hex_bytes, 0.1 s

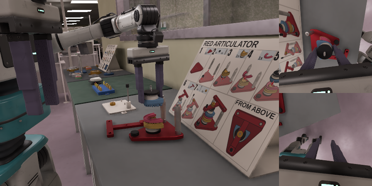R -177 100 355, 0 100 0, -13 0 -99, 43. L 25 194 676, 0 100 0, -89 0 -45, 59. Base. Camera 1238, -2 25 97, 100 7 0

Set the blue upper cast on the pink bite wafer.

800800800800800800AA67FC7FB8407FA804878928800800800
